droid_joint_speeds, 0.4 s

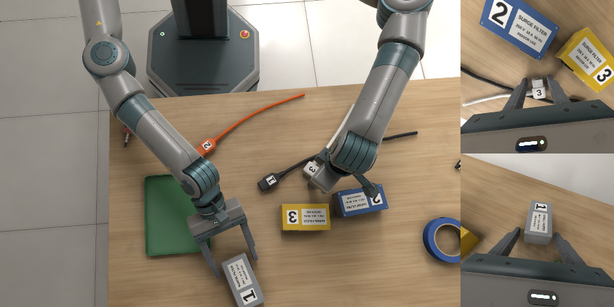R joints 89 -8 -94 36 66 -39 34, 944 148 27, 72 32 -62, 40 -92 0, 91. L joints 108 40 -114 71 107 -83 76, 722 375 17, -1 0 -100, 76 -65 -1, 52. Torso joints 505. Camera 886 134 910, -25 0 -97, 0 100 0

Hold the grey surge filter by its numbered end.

[0.00, -0.01, 0.01, -0.03, 0.02, 0.00, -0.03, 0.60, 0.00, 0.00, 0.00, -0.01, 0.00, 0.00, 0.02, 0.91, 0.000]
